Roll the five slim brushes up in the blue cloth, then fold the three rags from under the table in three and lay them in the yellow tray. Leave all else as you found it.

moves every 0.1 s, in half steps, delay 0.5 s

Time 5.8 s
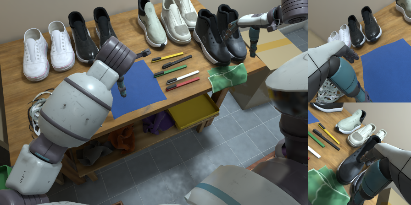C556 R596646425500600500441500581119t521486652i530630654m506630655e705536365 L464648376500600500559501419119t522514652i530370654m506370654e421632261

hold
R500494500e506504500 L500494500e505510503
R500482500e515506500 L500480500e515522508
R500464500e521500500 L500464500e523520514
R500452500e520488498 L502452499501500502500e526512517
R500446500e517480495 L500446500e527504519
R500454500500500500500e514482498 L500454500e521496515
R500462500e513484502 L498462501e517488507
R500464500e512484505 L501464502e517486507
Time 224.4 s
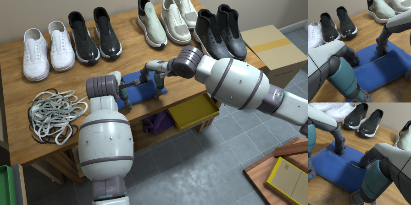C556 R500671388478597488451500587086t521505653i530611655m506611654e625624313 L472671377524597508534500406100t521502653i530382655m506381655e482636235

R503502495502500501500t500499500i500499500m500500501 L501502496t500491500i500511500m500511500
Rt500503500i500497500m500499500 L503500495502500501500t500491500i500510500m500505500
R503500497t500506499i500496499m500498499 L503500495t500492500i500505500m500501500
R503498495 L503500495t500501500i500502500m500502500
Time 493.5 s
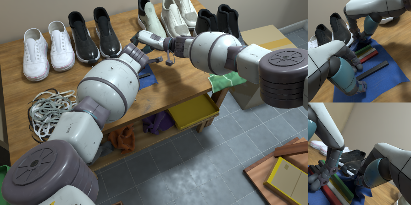C556 R480663436437575521436435542000t521547655i530562655m506560655e581591329 L477672402499600501538501408033t522469653i530416655m506415655e458589268

L472500490t500501500i500498500m499502500
L479500492
L486500494
hold
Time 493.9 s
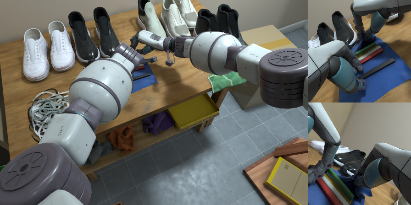C556 R480663436437575521436435542000t521547655i530562655m506560655e581591329 L472671400500600500537500407023t522463653i530421654m506418655e454588266

L496500499
Lm500499500
hold
hold
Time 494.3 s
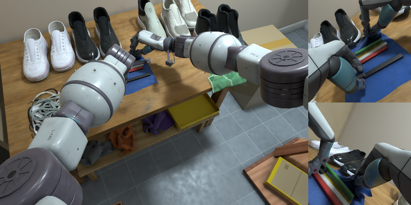C556 R480663436437575521436435542000t521547655i530562655m506560655e581591329 L467671398500600500537500407023t522464653i530420654m506420654e452588264

Li500501500m500502500
Lt500496500i500504500m500505500
hold
Li500504500m500505500
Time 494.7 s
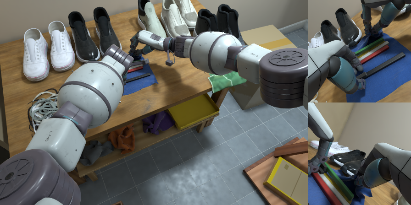C556 R480663436437575521436435542000t521547655i530562655m506560655e581591329 L466671398500600500537500407023t522464653i530420654m505420654e452588264

Lt500497500i500504500m500505500
Lt500497500i500504500m500505500
Li500505500m500505500
Lt499497500i500505500m500505500
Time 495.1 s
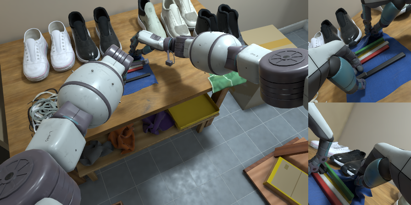C556 R480663436437575521436435542000t521547655i530562655m506560655e581591329 L466671398500600500537500407022t522463653i530421654m505422655e452588264

Lt499502500i500505500m501500500
Lt500498499i500501499m501501499
Lt501493498i500503498m500502498
Lt501487497i500504498m500504498
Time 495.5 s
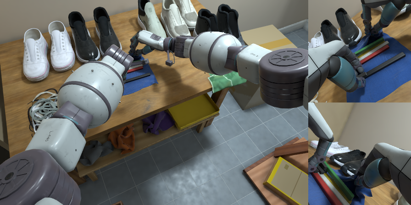C556 R480663436437575521436435542000t521547655i530562655m506560655e581591329 L466671398500600500537500407011t522459653i530426655m505428655e452588264

Lt501488497i500506498
hold
Lm500504498
hold
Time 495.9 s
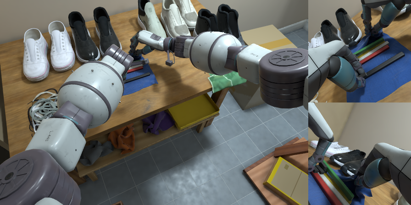C556 R480663436437575521436435542000t521547655i530562655m506560655e581591329 L466671398500600500537500407009t521460653i530430655m506430655e452588264

hold
hold
hold
hold
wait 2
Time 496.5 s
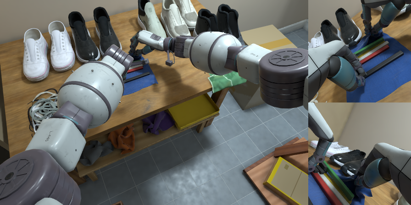C556 R480663436437575521436435542000t521547655i530562655m506560655e581591329 L466671398500600500537500407006t522457653i530430654m505431654e452588264

L502494499502502501500
L501488498507502502500
L499484498509500503500
L500482500512500505500
L501482502512500507500
L497486505513502509500e490498488
Re495500497 L498488507513502509500
L496488507511502507500
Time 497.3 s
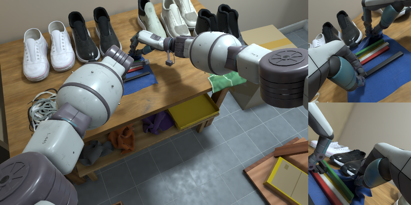C556 R480663436437575521436435542000t521547655i530562655m506560655e581591329 L466669397498600504537504407006t522457653i530430654m505431654e450588262

L497494509508502506500
L494492516508500506500
L491496517506500505500
L489498520504500505500
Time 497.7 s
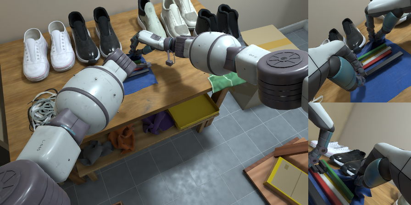C556 R480663436437575520436435542000t521547655i530562655m506560655e580592328 L466666399493599512536514408006t522457653i530430654m505431654e448588260

L488500522504502505500
L488500522504502505500
L488502522503500503500
L491502519503500503500
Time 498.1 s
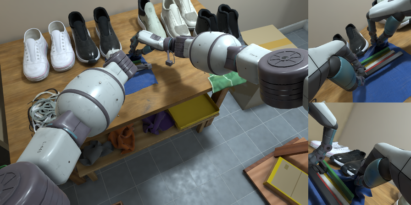C556 R480663436437575521436435542000t521547655i530562655m506560655e581591329 L464664401489598518534521408006t522457653i530430654m505431654e448589259

L494504514
L494506508501500502500
hold
hold
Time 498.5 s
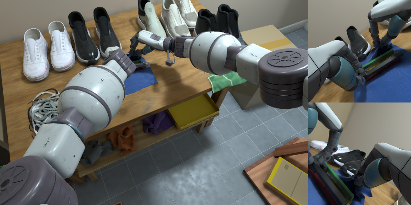C556 R480663436438575521436435542000t521547655i530562655m506560655e581591329 L462664406486597521533524409006t522457653i530430654m505431654e450589262

hold
L500502500
L500504500
L500504500498502499500
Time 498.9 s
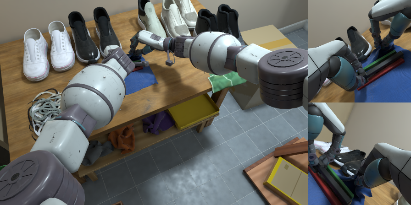C556 R480663436437575521436435542000t521547655i530562655m506560655e581591329 L460665409485597521532525409006t522457653i530430654m505431654e453589264

L498504501
hold
hold
hold
hold
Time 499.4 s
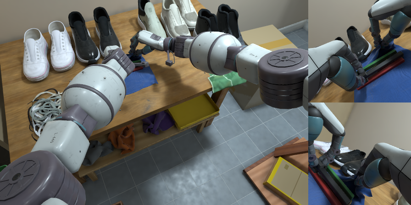C556 R480664436437575521436435542000t521547655i530562655m506560655e581591329 L460666409485597521532525409006t522457653i530430654m505431654e453589264

hold
Lt500495499i500504499m500502500
Lt500501500i500501500m500501500
Li500499500m500499500
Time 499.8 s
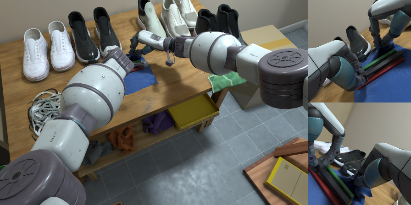C556 R480663436437575521436435542000t521547655i530562655m506560655e581591329 L460666409485597520532524408006t522457653i530430654m505431654e453589264

hold
Lt500500499i500498500m500498500
Lt500501500
Lt500503500i500497500m500497500
